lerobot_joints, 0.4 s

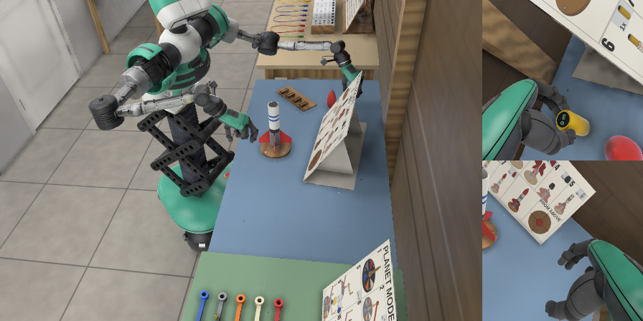R joints 125 82 -107 117 90 -59 11, 495 -287 248, 0 0 -100, 91 42 0, 59, tips 15 10 125, 23 83 126, 7 84 126, -10 40 66, -21 39 60. L joints 58 36 -25 57 59 -65 -29, 675 356 73, 1 0 -100, -91 41 -1, 26, tips 15 -27 124, 24 -68 125, 6 -67 125, -10 -40 63, -21 -39 57. Torso joints 210. Base. Camera 1163 -1250 1193, -43 61 -67, 86 50 -10
{"right_j1.pos": 124.9, "right_j2.pos": 82.4, "right_j3.pos": -106.9, "right_j4.pos": 117.2, "right_j5.pos": 90.1, "right_j6.pos": -59.2, "right_j7.pos": 11.2, "right_grip.pos": 61, "right_thumb_x.pos": 14.8, "right_thumb_y.pos": 10.0, "right_thumb_z.pos": 124.5, "right_index_x.pos": 23.2, "right_index_y.pos": 83.4, "right_index_z.pos": 125.9, "right_middle_x.pos": 6.7, "right_middle_y.pos": 84.2, "right_middle_z.pos": 125.7, "right_ring_x.pos": -9.7, "right_ring_y.pos": 40.2, "right_ring_z.pos": 66.0, "right_little_x.pos": -21.3, "right_little_y.pos": 38.6, "right_little_z.pos": 59.7, "left_j1.pos": 57.9, "left_j2.pos": 35.8, "left_j3.pos": -24.8, "left_j4.pos": 57.1, "left_j5.pos": 59.3, "left_j6.pos": -64.6, "left_j7.pos": -28.8, "left_grip.pos": 27, "left_thumb_x.pos": 15.5, "left_thumb_y.pos": -26.5, "left_thumb_z.pos": 124.2, "left_index_x.pos": 23.7, "left_index_y.pos": -67.9, "left_index_z.pos": 125.0, "left_middle_x.pos": 6.0, "left_middle_y.pos": -67.0, "left_middle_z.pos": 124.9, "left_ring_x.pos": -10.0, "left_ring_y.pos": -40.1, "left_ring_z.pos": 63.4, "left_little_x.pos": -21.0, "left_little_y.pos": -39.0, "left_little_z.pos": 57.1, "t1.pos": 210.2, "forward.pos": 0.0, "left.pos": 0.0, "turn_left.pos": 0.0}

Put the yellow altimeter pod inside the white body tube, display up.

{"right_j1.pos": 125.0, "right_j2.pos": 82.4, "right_j3.pos": -106.9, "right_j4.pos": 117.3, "right_j5.pos": 90.1, "right_j6.pos": -59.2, "right_j7.pos": 11.2, "right_grip.pos": 62, "right_thumb_x.pos": 14.8, "right_thumb_y.pos": 9.8, "right_thumb_z.pos": 124.5, "right_index_x.pos": 23.2, "right_index_y.pos": 83.6, "right_index_z.pos": 125.9, "right_middle_x.pos": 6.8, "right_middle_y.pos": 84.4, "right_middle_z.pos": 125.7, "right_ring_x.pos": -9.8, "right_ring_y.pos": 39.7, "right_ring_z.pos": 65.6, "right_little_x.pos": -21.1, "right_little_y.pos": 38.6, "right_little_z.pos": 59.7, "left_j1.pos": 60.7, "left_j2.pos": 38.6, "left_j3.pos": -24.1, "left_j4.pos": 66.4, "left_j5.pos": 58.6, "left_j6.pos": -73.1, "left_j7.pos": -21.5, "left_grip.pos": 11, "left_thumb_x.pos": 16.2, "left_thumb_y.pos": -40.2, "left_thumb_z.pos": 120.5, "left_index_x.pos": 22.9, "left_index_y.pos": -61.2, "left_index_z.pos": 123.5, "left_middle_x.pos": 6.0, "left_middle_y.pos": -60.4, "left_middle_z.pos": 122.6, "left_ring_x.pos": -9.9, "left_ring_y.pos": -40.0, "left_ring_z.pos": 58.6, "left_little_x.pos": -20.0, "left_little_y.pos": -40.0, "left_little_z.pos": 54.1, "t1.pos": 210.4, "forward.pos": 0.0, "left.pos": -0.2, "turn_left.pos": 0.0}
